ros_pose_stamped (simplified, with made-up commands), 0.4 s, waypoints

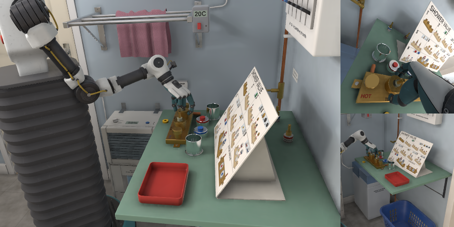R 514 -264 62, 1 1 -100, 56 -83 -1, 55, tips 15 12 124, 23 82 125, 7 82 126, -10 41 66, -21 39 59. Base. Camera 28 -1309 592, 34 84 -43, 91 -41 -7
pose: {position: {x: 0.5138, y: -0.2635, z: 0.0624}, orientation: {x: -0.957, y: -0.290, z: -0.005, w: 0.006}}
gripper: {position: 0.0549}
thumb: {thumb_x: 0.0148, thumb_y: 0.0117, thumb_z: 0.1245}
index: {index_x: 0.0234, index_y: 0.0817, index_z: 0.1253}
middle: {middle_x: 0.0065, middle_y: 0.0815, middle_z: 0.1256}
ring: {ring_x: -0.0097, ring_y: 0.0405, ring_z: 0.0655}
little: {little_x: -0.0211, little_y: 0.0388, little_z: 0.0591}
base: {forward: 0.0000, left: 0.0000, turn_left: 0.000}

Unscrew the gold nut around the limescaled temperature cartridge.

pose: {position: {x: 0.5160, y: -0.2630, z: 0.0623}, orientation: {x: -0.987, y: 0.160, z: -0.001, w: 0.003}}
gripper: {position: 0.0552}
thumb: {thumb_x: 0.0147, thumb_y: 0.0118, thumb_z: 0.1245}
middle: {middle_x: 0.0065, middle_y: 0.0810, middle_z: 0.1255}
ring: {ring_x: -0.0098, ring_y: 0.0405, ring_z: 0.0656}
little: {little_x: -0.0214, little_y: 0.0388, little_z: 0.0585}
base: {forward: 0.0000, left: 0.0000, turn_left: 0.001}
